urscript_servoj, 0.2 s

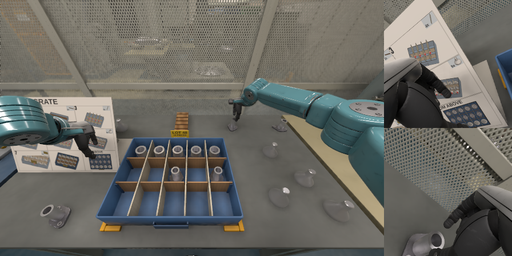R joints 98 24 -101 52 73 -51 41, 721 -234 942, 0 0 -100, 100 -8 0, 23, tips 15 20 124, 15 73 125, 6 43 74. L joints 105 77 -92 136 58 -87 83, 437 330 1016, 0 0 -100, -92 -40 0, 31, tips 15 -15 125, 15 -78 126, 6 -43 74. Torso joints 287. Base. Head 0 41. Camera 160 0 1350, 75 0 -66, 0 -100 0
servoj([1.7059, 0.4265, -1.7662, 0.9004, 1.2806, -0.8817, 0.7179]) # right
rq_move(195) # right
set_thumb([0.015, 0.020, 0.124]) # right
set_index([0.015, 0.073, 0.125]) # right
set_middle([0.006, 0.043, 0.074]) # right
servoj([1.8369, 1.3383, -1.6017, 2.3704, 1.0139, -1.5223, 1.4442]) # left
rq_move(172) # left
set_thumb([0.015, -0.015, 0.125]) # left
set_index([0.015, -0.078, 0.126]) # left
set_middle([0.006, -0.043, 0.074]) # left
set_torso([0.287])
set_base([0.000, 0.000, 0.0000])
set_head([0.0007, 0.7221])

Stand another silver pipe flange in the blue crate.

servoj([1.6725, 0.4211, -1.7669, 0.8873, 1.2592, -0.8512, 0.7288]) # right
rq_move(189) # right
set_thumb([0.015, 0.019, 0.124]) # right
set_index([0.015, 0.075, 0.125]) # right
servoj([1.8371, 1.3390, -1.6014, 2.3713, 1.0142, -1.5226, 1.4442]) # left
rq_move(171) # left
set_index([0.015, -0.079, 0.126]) # left
set_middle([0.006, -0.043, 0.075]) # left
set_base([0.000, 0.000, 0.0001])
